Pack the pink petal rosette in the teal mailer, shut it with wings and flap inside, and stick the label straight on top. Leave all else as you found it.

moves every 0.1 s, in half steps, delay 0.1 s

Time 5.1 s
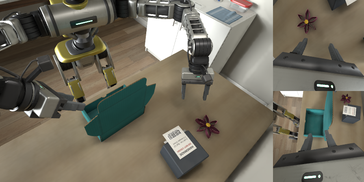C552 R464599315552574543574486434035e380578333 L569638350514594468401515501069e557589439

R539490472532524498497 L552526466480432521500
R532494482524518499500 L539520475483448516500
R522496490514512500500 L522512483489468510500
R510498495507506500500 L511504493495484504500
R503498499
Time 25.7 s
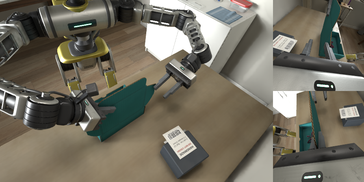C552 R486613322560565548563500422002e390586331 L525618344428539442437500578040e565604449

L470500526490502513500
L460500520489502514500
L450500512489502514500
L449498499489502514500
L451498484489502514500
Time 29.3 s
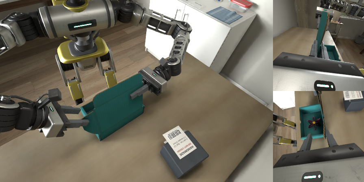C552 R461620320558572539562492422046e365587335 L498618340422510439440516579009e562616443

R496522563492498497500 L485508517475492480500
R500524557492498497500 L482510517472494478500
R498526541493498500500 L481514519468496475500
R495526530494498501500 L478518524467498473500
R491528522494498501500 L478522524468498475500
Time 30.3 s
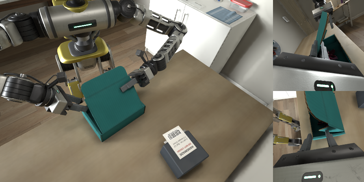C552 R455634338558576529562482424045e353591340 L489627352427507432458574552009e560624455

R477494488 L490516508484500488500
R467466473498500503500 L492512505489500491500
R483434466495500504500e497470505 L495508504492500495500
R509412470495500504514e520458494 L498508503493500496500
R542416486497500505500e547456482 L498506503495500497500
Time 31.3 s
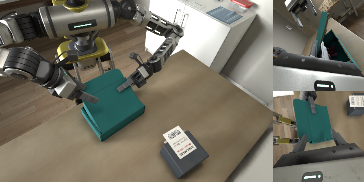C552 R471614340552582523562482424079e373575335 L487631354428506431468586540009e558628457

R574512570497500501500 L500502500498500499500
R556518558497500501500
R528530546493500496500 L499502502497500498500
R504540535491500492500 L499502502
R495542520486500489500
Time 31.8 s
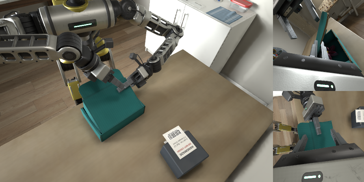C552 R486620357553583519562478425079e385571335 L487632354428506430469587539009e557629458

R496542510485500486500 L498500499497500501500
R502542501483500485500 L498498499497498501500
R507540493483500485500 L497496498497498501500
R512534484482500487500e504500500 L496494500
R517528480484502488500e510502499 L496494500497500501500
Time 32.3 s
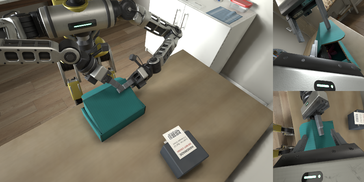C552 R486628358563577507558459429079e383571335 L487634355428506430472589536009e557630458

R514520481487502490500e508504498 L493498503496500500500
R512512481491500492500 L491502506493502496500
R506514487490500494500 L490508508490502494500
R501518494490502494500 L490514508485502490500
R497518498 L490516508483504489500
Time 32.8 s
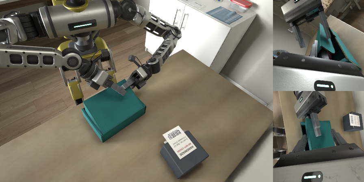C552 R488633355568573501555449434080e384572334 L486635355430505429477593530009e555633460

R494516499 L490516508485504490500
R490514494503502502500 L492512505490502494500e493510503
R483510489511502509500 Le499502502
R468514487522502521500
R455518489530500528500 L497500505500502500500
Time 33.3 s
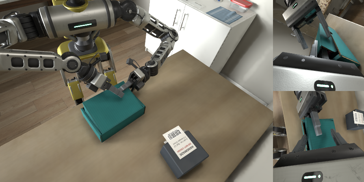C552 R486637356567574503556453431080e383574334 L485638356429503429483596521009e553636461

R463516496525500520500
R479512503514500511500 L500498500500500500500
R492506502506500506500
Re503494502
hold
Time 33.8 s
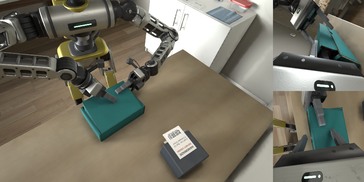C552 R478640355555582517561475425080e380576334 L485638356429504430483596522009e554636461

hold
hold
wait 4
L501496498499500502510
hold
L500498500
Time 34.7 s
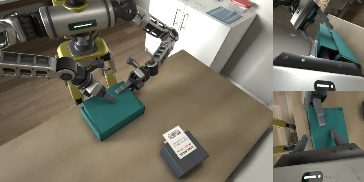C552 R478640355555582517561475425080e380575334 L485637356429503430483596522019e554636461

hold
L499502502504502493503
L501504503515508479500
L504504505522510472511
L510502511525510471500
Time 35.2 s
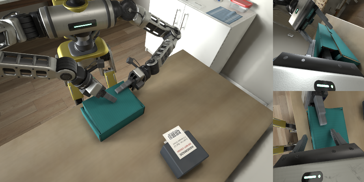C552 R478640355554582517561475425080e380575334 L485638356427515434494595529033e560624456

L518500516524510473505
L528494522520508475500
L534486528513506482500
L540478534
R499504502 L545474537
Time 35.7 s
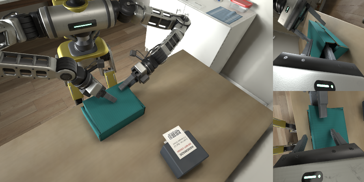C552 R478640355555582517561475425080e380575334 L492636362429542444516588545038e563611460

R498510503 L547470538
R495518504 L546470536
R494526506 L545472533
R495528504 L536476525
R498526503 L523482516
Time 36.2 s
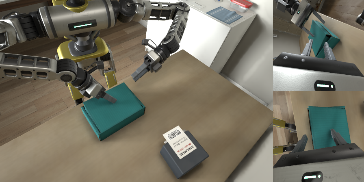C552 R477644356555582517561475425080e380577334 L505628372429542444516588545038e561602474

R499520502 L514488508
R499512502
hold
hold
hold
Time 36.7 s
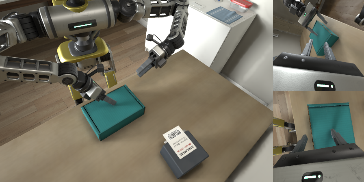C552 R477647356555582517561475425080e380578333 L507626374428541444516588545038e561601476

hold
L500502500
hold
L500502500
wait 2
R499492502 L506502487504492498500
R499478502503500502493 L513504471507482493500
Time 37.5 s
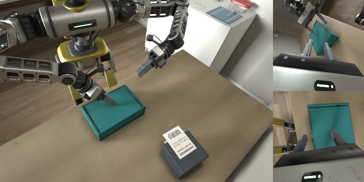C552 R477646356555582517561475425079e380577333 L508627373430543443515587546038e561601475

R498458496504500500500 L522504453510468487500
R496444491507500497484 L532506437513456487503
R489450476512500496500 L536506431513450487500
R480466460515500495500 L540506428511448486500
R474476446518500494485 L543504428510444485500e509516425
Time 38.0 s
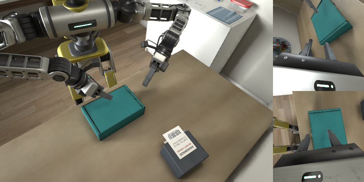C552 R474634351557579524560480423059e372579334 L516629356462557427505580560041e564606463

R471482440519500493500 L548504424507440485500e503518408
R466486437519500493486 L550502420505436484500
R466486434520500494500 L551502418501434484500
R467486435519500495487 L549500422498434485503
R470488439519500495500 L547502428498438485500
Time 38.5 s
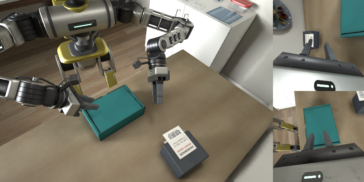C552 R465630334561570538559491420017e363589335 L528629335516560422480579558041e561612434

R473488448517500496496e494510501 L540500440497448486500
R481492462511498497500 L528500459495462490500
R489494479506498499500 L516502477497478493500
L507502493499490497500
hold
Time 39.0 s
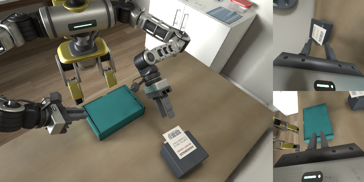C552 R461627325562564545560497420013e363591335 L535629325543556429471583548044e555614419

hold
L500502500
L501504498
L504510493
L506520490
L510532487
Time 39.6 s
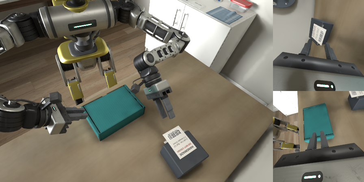C552 R461628325562564545560497420013e363591335 L535630324543556429471583548044e554615418

L512536484
L516532477
L518520471
L520510468
L517504473
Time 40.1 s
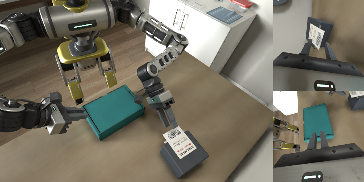C552 R461628325562564544560497420013e363591335 L539638318543556429471583548044e553618417

L511500483
L505498492500498500460
L502498497500500500460
L500500500500500500463
hold
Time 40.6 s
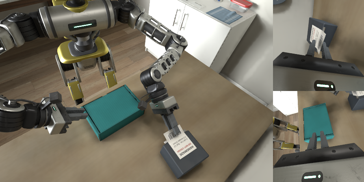C552 R461628325562564545560497420013e363591335 L542638314543556430470583548000e552618415

L501496498
L502486497
L504468493
L507448488
L495440497
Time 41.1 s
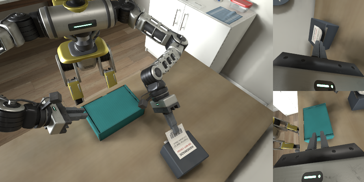C552 R461628325562564545560497420013e363591335 L542633313544556430470583548000e552614414

L471446517502498501500
L445470536503496502500
L422504553503496502500
L406518560503496502500e490506486
L398510559505496503500e484474469
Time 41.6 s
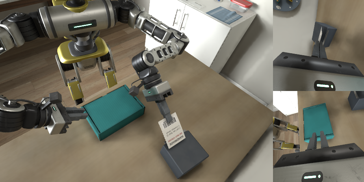C552 R461628325562564545560497420013e363591335 L529626322544558432468581549000e550612410

L394498557505496503500e478440456
L393496554505496503500e468428449
Re500498500 L393494551505496503500e453418443
L394496549505496503500e443416441
L404498544505496503500e429422447
